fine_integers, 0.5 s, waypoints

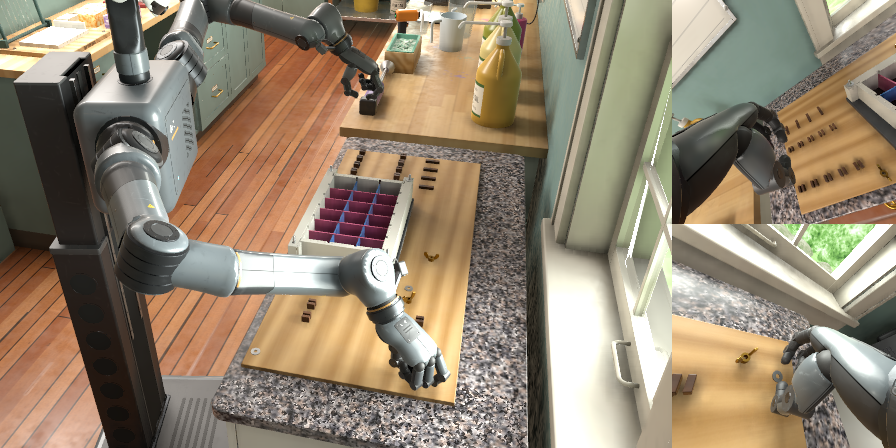R 605 -440 20, 0 2 -100, 74 -67 -1, 15, tips 18 25 107, 26 68 109, 6 44 75, -13 40 67. L 522 363 216, 0 0 -100, -100 10 0, 9, tips 17 -29 108, 25 -64 109, 6 -44 75, -13 -40 67. Base. Camera 474 -1245 874, -1 84 -55, 100 2 0
60487,-43986,2015,-28624,-12617,-111,1498,1752,2456,10745,2590,6830,10932,560,4376,7512,-1311,4028,6664,52183,36308,21615,21077,-23278,-71,892,1706,-2859,10776,2550,-6388,10890,560,-4414,7451,-1310,-4020,6651,0,0,0

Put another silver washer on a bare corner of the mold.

60428,-44015,991,-28626,-12622,-102,1515,1741,2485,10731,2585,6847,10939,560,4375,7568,-1314,4050,6719,52190,36317,21609,21078,-23276,-70,903,1699,-2867,10774,2494,-6398,10884,560,-4415,7461,-1314,-4019,6661,-5,-1,-2
